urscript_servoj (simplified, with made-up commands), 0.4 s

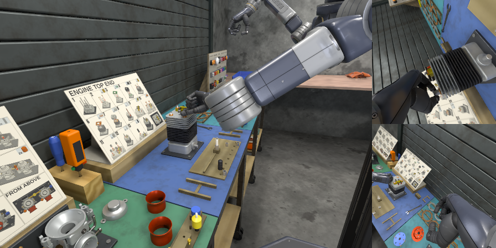R joints 74 87 -43 72 94 -102 -15, 459 -442 466, -6 17 -98, 94 34 0, 12, tips 17 28 106, 18 66 108, 7 44 74, -10 41 66, -21 39 59. L joints 19 57 -104 90 -20 -67 20, 577 9 184, 81 46 -37, -50 87 0, 0, tips 15 -39 122, 16 -55 125, 7 -44 64, -10 -41 58, -22 -41 52. Torso joints 674. Base. Camera 231 735 457, 39 -84 -37, -91 -41 -4
right: servoj([1.2863, 1.5197, -0.7418, 1.2539, 1.6432, -1.7880, -0.2688])
right: rq_move(222)
right: set_thumb([0.017, 0.028, 0.106])
right: set_index([0.018, 0.066, 0.108])
right: set_middle([0.007, 0.044, 0.074])
right: set_ring([-0.010, 0.041, 0.066])
right: set_little([-0.021, 0.039, 0.059])
left: servoj([0.3261, 0.9956, -1.8193, 1.5678, -0.3483, -1.1753, 0.3418])
left: rq_move(255)
left: set_thumb([0.015, -0.039, 0.122])
left: set_index([0.016, -0.055, 0.125])
left: set_middle([0.007, -0.044, 0.064])
left: set_ring([-0.010, -0.041, 0.058])
left: set_little([-0.022, -0.041, 0.052])
set_torso([0.674])
set_base([0.000, 0.000, 0.0000])

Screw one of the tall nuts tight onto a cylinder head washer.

right: servoj([1.2902, 1.5182, -0.7400, 1.2593, 1.6446, -1.7891, -0.2677])
right: set_thumb([0.018, 0.027, 0.107])
right: set_index([0.017, 0.067, 0.108])
left: servoj([0.5365, 1.0853, -1.9585, 1.6644, -0.4067, -0.7983, 0.3572])
left: set_thumb([0.021, -0.074, 0.102])
left: set_index([0.025, -0.017, 0.100])
left: set_middle([0.007, -0.045, 0.063])
left: set_ring([-0.010, -0.042, 0.056])
left: set_little([-0.022, -0.042, 0.051])
set_base([0.000, 0.000, -0.0002])
